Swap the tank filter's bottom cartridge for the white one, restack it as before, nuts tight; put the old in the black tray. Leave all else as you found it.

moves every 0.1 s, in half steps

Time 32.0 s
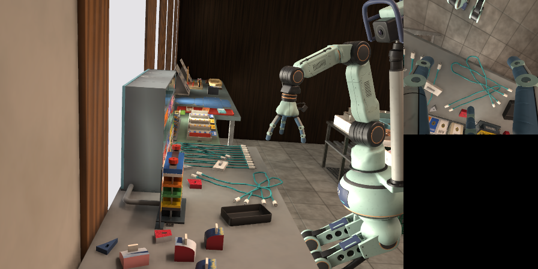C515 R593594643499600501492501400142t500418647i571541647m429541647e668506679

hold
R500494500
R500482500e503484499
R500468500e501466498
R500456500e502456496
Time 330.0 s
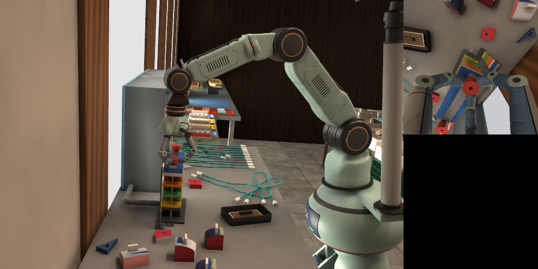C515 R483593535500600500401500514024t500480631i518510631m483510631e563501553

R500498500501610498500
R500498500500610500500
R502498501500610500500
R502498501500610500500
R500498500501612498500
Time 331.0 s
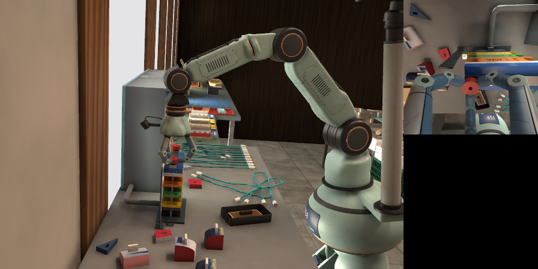C515 R483593535500600499561500579024t500480631i518510631m483509631e563501553

R500498500502564501500t500502499i497498498m503498498
R500498500500522500500t500499500i501500500m499500500
Rt500497500i503502500m497502500
Rt500495500i504503500m496502500
Rt500491500i507505500m493505500
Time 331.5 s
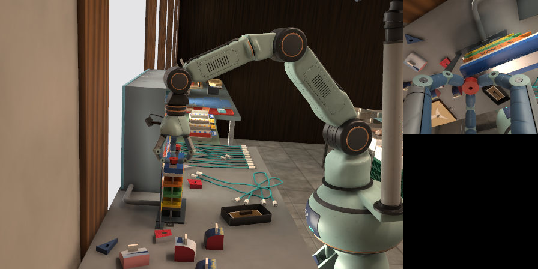C515 R483593535500600500581500558030t500476631i520511631m480511631e563501553

Rt500493501i506504501m494504501
Rt500496501
hold
hold
R500500500500454500500i500500501
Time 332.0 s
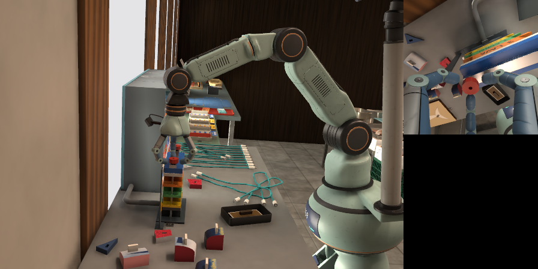C515 R483593535500600500578500562044t500470633i526515632m474515632e563501553

R500500500500408500500
R500500500499392502500
R500500500499390502500
R500500500500392500500
R500500500500392500500
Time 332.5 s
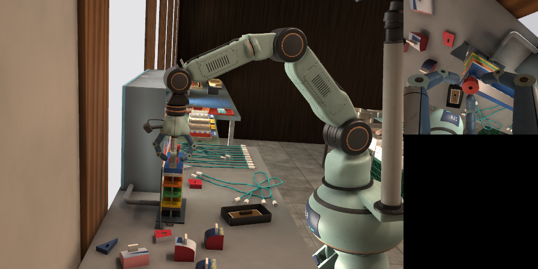C515 R483593535500600500488500599044t500470633i526515633m474515632e563501553

R500500500500392500500
R500500500499392502500
R500500500497392501500
R500500500498390499500
R500500500500392500500
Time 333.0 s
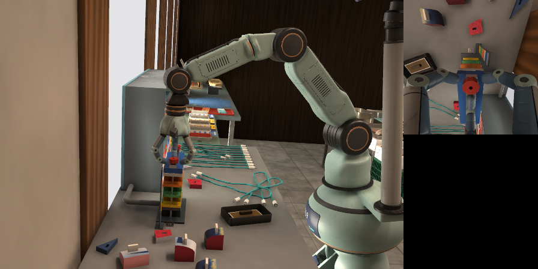C515 R483593535500600500409500541044t500470633i526515633m474515632e563501553

R500500500499392502500
R500500500499390502500
R500500500500390500500
R500500500500392500500
R500500500500392500500
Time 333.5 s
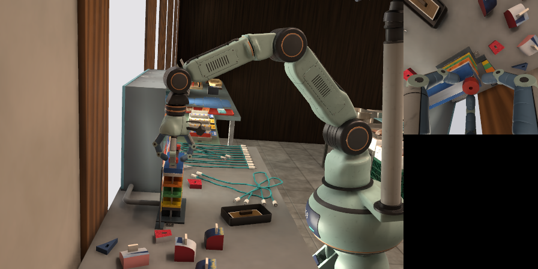C515 R483593535500600500418500442044t500470633i526515633m474515632e563501553

R500500500499392502500
R500500500499390502500
R500500500500392500500
R500500500500390500500
R500500500499390502500
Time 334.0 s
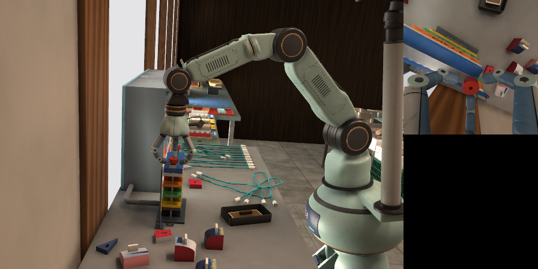C515 R483593535500600500508500400044t500470633i526515633m474515632e563501553

R500500500499392502500
R500500500500392500500
R500500500500392500500
R500500500499392502500
R500500500499398502500t500504500i495497500m505497500
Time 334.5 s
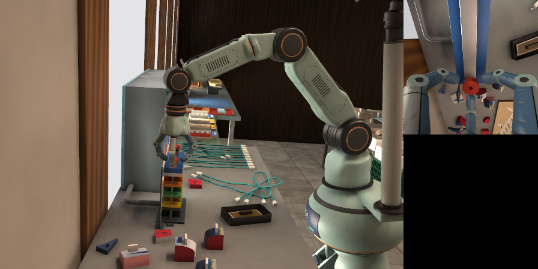C515 R483593535500600500589500455044t500470633i526515633m474515632e563501553

R502500501500436500500t500510500i489494500m510494500
R500500500t500513500i489494500m510494500
Rt500511500i495498500m506497500
R500500500t500498500i498499500m499501500
Rt500500497i493496495m506496496
Rt500505494i487492491m513492491
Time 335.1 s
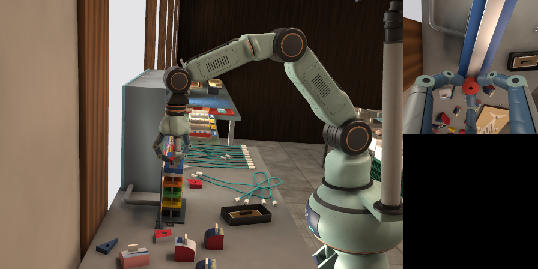C515 R483593535500600500596500473026t500478633i517510633m481511633e563501553

Rt500508494i486492490m515491490
R498498499500508500500t500506497i489494493m511494493
R498498499500548500500t500506497m511493493
R500498500500594500500t500507496i487494492m513492492
R499498502500614500500t500508495i485493490m514491490
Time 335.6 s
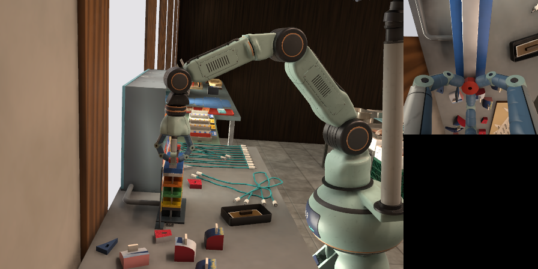C515 R484593535500600500580500441024t500479632i516509632m483510632e563501553

R499498502501618498500t500509494i485493489m515491489
R499498502501618498500
R499498502501618498500i485492489
R499498502501616498500t500509495m515490489
R499498502501618498500
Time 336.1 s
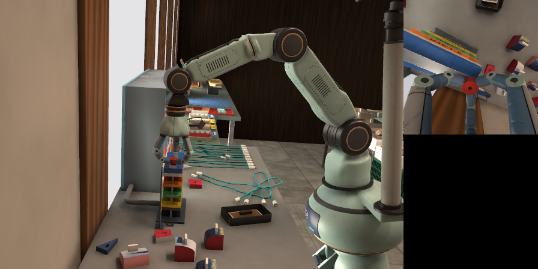C515 R483593535500600500482500402024t500479632i516509632m483510632e563501553

R501498503501616498500
R501500503501616498500
R501500503501618498500
R501498503501618498500
R503498504500618500500
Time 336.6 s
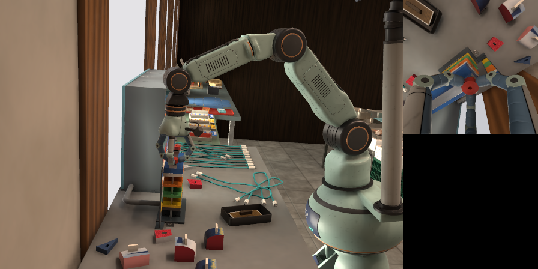C515 R483593535500600500404500473024t500479632i516509632m483510632e563502553

R504498502500616500500
R504500502501616498500
R504500502501616498500
R504498502500616500500
R502498501500618500500
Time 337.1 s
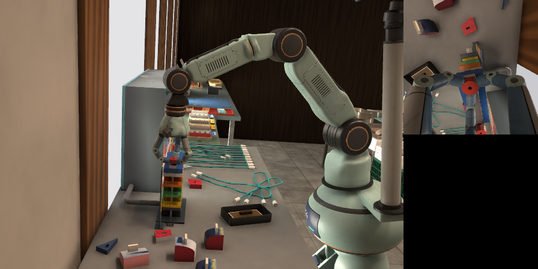C515 R483593535500600500433500574024t500479632i517509632m483510632e563501553

R503498499500616500500i485493489m514489489
R503498499500618500500
R503498499499618497500
R503498499501616498500
R501498498500618500500
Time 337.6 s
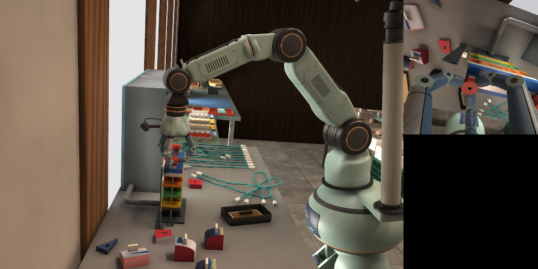C515 R483593535500600500536500593023t500479632i516509632m483510632e563502553

R501498498500608500500t500507496i489494493m511492492
R501498498500568500500t500502499i496498498m504497498
R501498498500524500500t500499500i501500500m499500500
Rt500497500i503502500m497502500
Rt500495500i504503500m495502500
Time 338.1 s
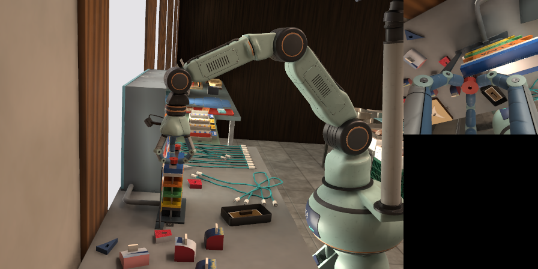C515 R483593535500600499578500562027t500477632i518509633m481511633e563501553

Rt500490501i509506499m491505499
Rt500494500i508505500m493504500
Rt500497500i505504500m496503500
hold
hold
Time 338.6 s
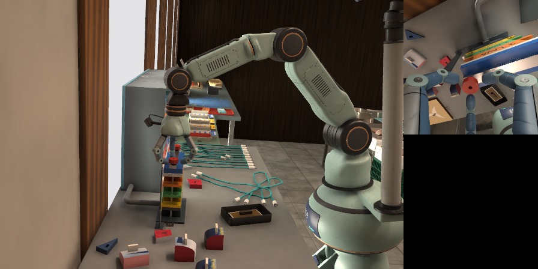C515 R483593535500600500578500563044t500470632i526515632m474515632e563501553

R500500500500454500500
R500500500500408500500
R500502500500390500500
R500502500499390502500
R500500500499390502500
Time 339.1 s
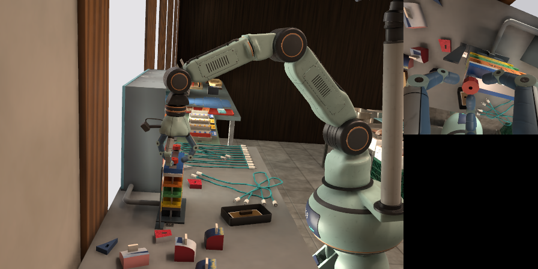C515 R483593535500600500513500599044t500470632i526515632m474515632e563501553

R500498500499390502500
R500500500500390500500
R500500500500390500500
R500500500499390502500
R500500500499390502500
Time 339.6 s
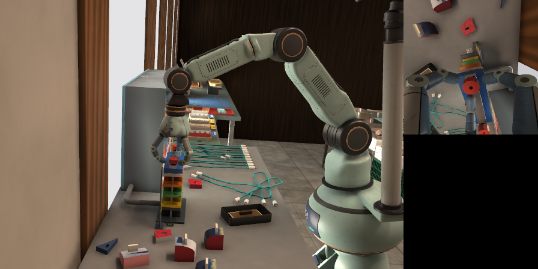C515 R483593535500600500421500562044t500470632i526515632m474515632e563501553

R500500500500390500500
R498500499500390500500
R498500499500390500500
R500500500500390500500
R502500501500392500500
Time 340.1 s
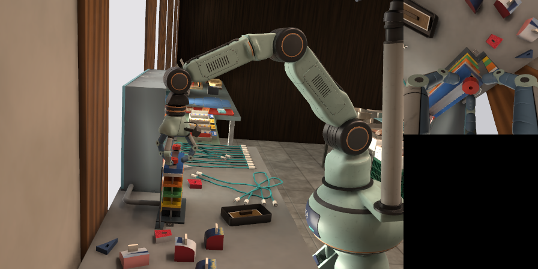C515 R483593535500600500407500462044t500470632i526515632m474515632e563501553

R500500500499392502500
R500500500499390502500
R500500500500390500500
R500500500500390500500
R500500500500388500500
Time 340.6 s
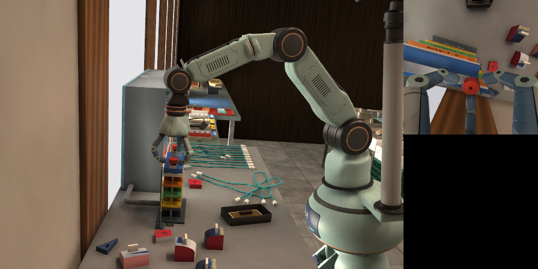C515 R483593535500600500485500401044t500470632i526515632m474515632e563501553

R500500500500388500500
R500500500500390500500
R500500500499392502500
R500500500499392502500
R500500500500390500500
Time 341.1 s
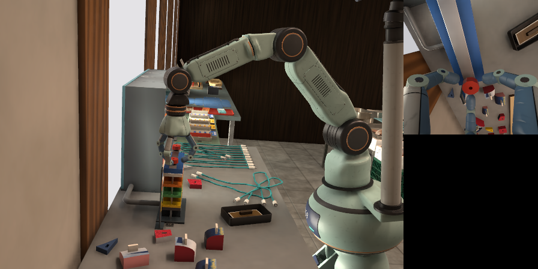C515 R483593535500600500578500438044t500470632i526515632m474515632e563501553

R500500500500396500500t500504500i495497500m505497500
R500500500500436500500t500510500i490494500m510494500
Rt500513500i490494500
R500500500500496500500t500511500i491495500m509495500
Rt500500499i497498498m503498498
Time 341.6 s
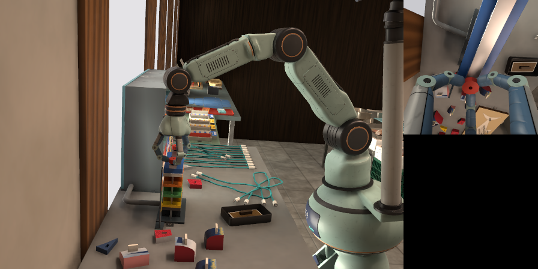C515 R483593535500600500599500483025t500480633i518511633m482511633e563501553

Rt500503495i492495493m508495493
Rt500507492i487492488m514492488
Rt500509494i486492490
R500498500500510500500i487493491m513493491
R500498500500548500500t500508496
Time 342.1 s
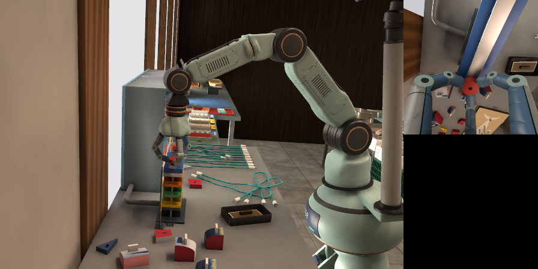C515 R483593535500600500598500480024t500479631i517509631m483510631e563501553

R500498500500588500500
R499498502500608500500
R499498502500612500500
R499498502501614498500
R499498502501612498500
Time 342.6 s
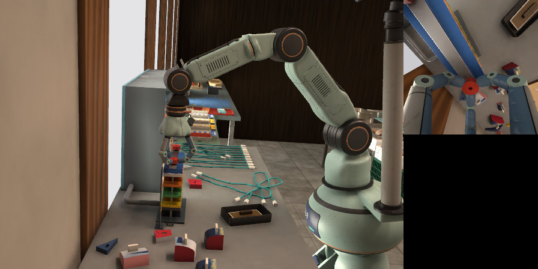C515 R483593535500600500540500408024t500480631i517510631m483510631e563501553

R499498502500612500500
R501498503500612500500
R501498503501614498500
R501498503501614498500
R502498501500612500500
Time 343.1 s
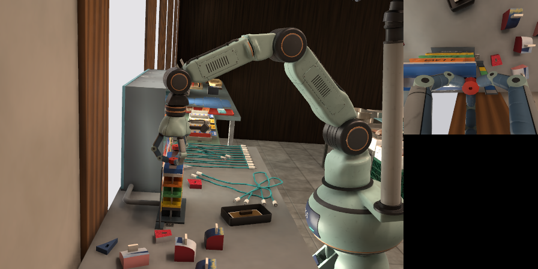C515 R483593535500600500439500421024t500480631i518510631m483510631e563501553

R502498501500612500500
R502498501500612500500
R502498501501612498500
R502498501499612497500
R502498501500612500500
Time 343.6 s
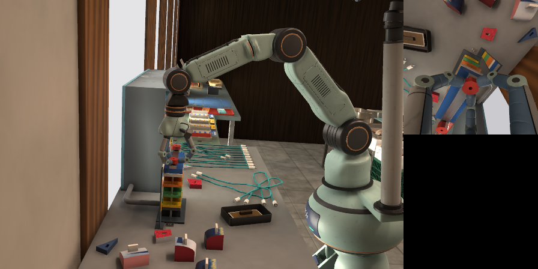C515 R483593535500600500401500514024t500480631i518509631m483510631e563502553

R502498501500614500500
R502498501500614500500i486495491
R502498501501612498500
R500498500501612498500t500504497i489498494m506493495
R500498500500614500500t500505497i487497493m507492494
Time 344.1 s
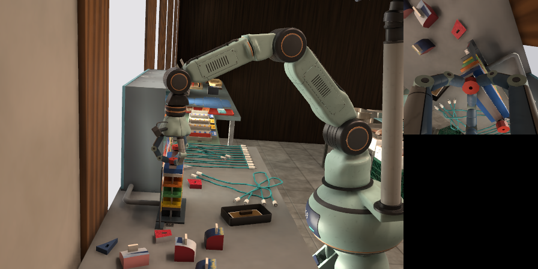C515 R483593535500600500464500593024t500479631i519508631m485511631e563502553

R500498500502614501500t500507496i486497492m508491493
R500500500501614498500t500509495i485497491m509489492
R501500498501614498500m508486491
R501500498500614500500
R501500498500604500500i484500491m507484491
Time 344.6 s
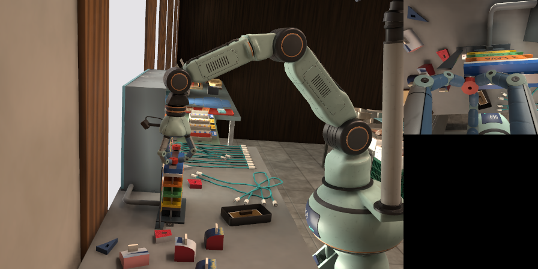C515 R483593535500600500565500576025t500479631i519506631m486515631e563501553

R501500498500566500500m506482491
R501500498500526500500i483503492m505481491
Ri482504492m505479491
hold
Rt500507496i487501494m505485493
Rt500502499i496501498m502495498
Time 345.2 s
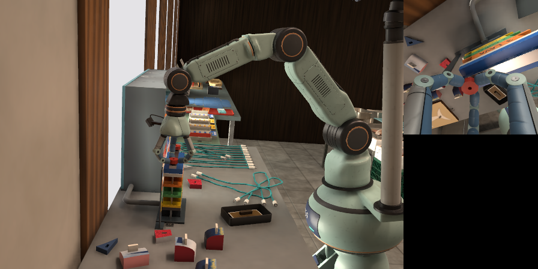C515 R483593535500600500583500555025t500479631i519505631m487516631e563501553

Rt500499500i501501500m499501500
Rt500497500i503502500m497502500
R500500500t500495500i504503500m495503500
Rt500490502i507508501m489501501
Rt500494500i505508501m490499501
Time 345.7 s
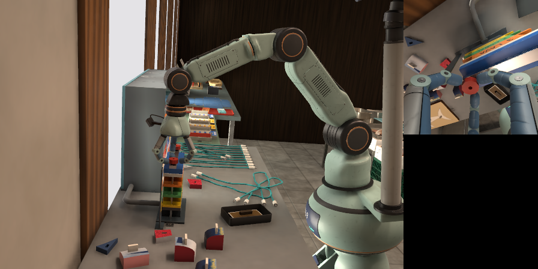C515 R483593535500600500584500555035t500473632i524508631m482518631e563501553

Rt500497500i503506501m492498501
R500498500i500503501m496498501
R500482500
R498466504500496500500i500501500
R499464522500478500500i500501500
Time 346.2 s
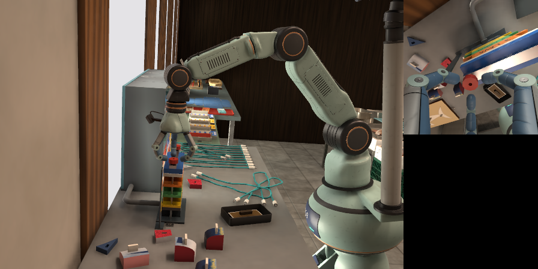C515 R483589535500600500583500555044t500470632i526514633m474516633e564500553

R500470543500456500500
R502480556500436500500
R501492557500422500500
R500498555500414500500
R500500550500414500500
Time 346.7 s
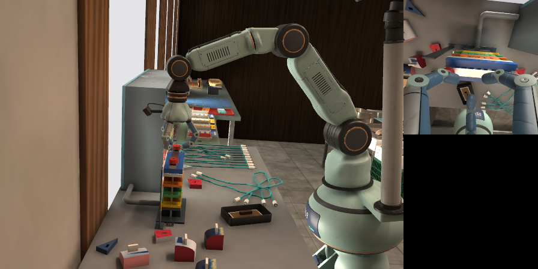C515 R484585549500600500536500593044t500470632i526515632m474516633e566498559

R500500550499412502500
R500500550499414502500
R501500553502414501500
R501504557502416501500
R501514562500428500500
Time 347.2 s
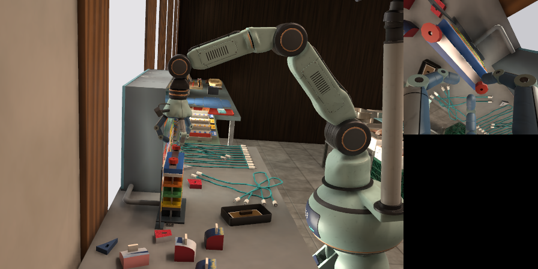C515 R484585564500600500457500590044t500470632i526515632m474516633e567497564

R501526562500444500500
R501530539500468500500
R501528512
R500522500
R498516499t500507501i495497500m505496500
